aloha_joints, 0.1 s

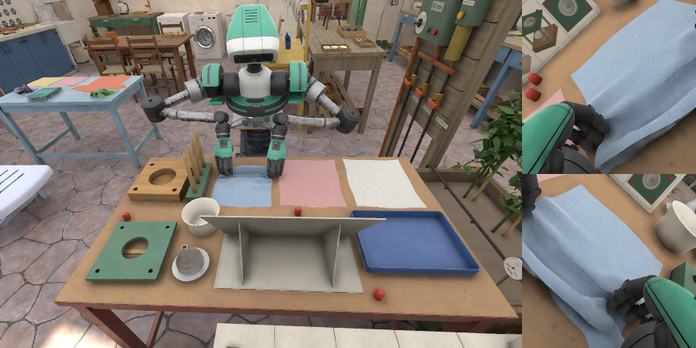R joints 88 59 -87 141 -135 82 -101, 413 -111 17, -7 2 -100, 99 8 -7, 69, tips 15 7 125, 21 90 124, 5 92 123, -12 86 122, -27 88 110. L joints 68 49 -66 135 41 -88 67, 433 78 17, -7 -2 -100, -99 16 7, 68, tips 15 -8 125, 20 -93 124, 4 -88 124, -12 -86 122, -27 -86 110. Torso joints 161. Base. Camera 1293 76 696, -77 -4 -63, -3 100 -3
[1.181, 0.858, -1.149, 2.352, 0.709, -1.542, 1.175, 0.71, 0.015, -0.008, 0.125, 0.020, -0.093, 0.124, 0.004, -0.088, 0.124, -0.012, -0.086, 0.122, -0.027, -0.086, 0.110, 1.541, 1.035, -1.512, 2.456, -2.350, 1.425, -1.754, 0.72, 0.015, 0.007, 0.125, 0.021, 0.090, 0.124, 0.005, 0.092, 0.123, -0.012, 0.086, 0.122, -0.027, 0.088, 0.110, 0.161, 0.000, 0.000, 0.000]

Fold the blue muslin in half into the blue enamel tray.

[1.185, 0.854, -1.145, 2.353, 0.720, -1.552, 1.175, 0.69, 0.015, -0.008, 0.125, 0.021, -0.086, 0.126, 0.004, -0.091, 0.124, -0.012, -0.087, 0.122, -0.028, -0.090, 0.109, 1.544, 1.036, -1.507, 2.458, -2.336, 1.427, -1.757, 0.70, 0.015, 0.007, 0.124, 0.021, 0.087, 0.125, 0.005, 0.090, 0.124, -0.012, 0.086, 0.122, -0.027, 0.090, 0.109, 0.161, 0.000, 0.000, 0.000]
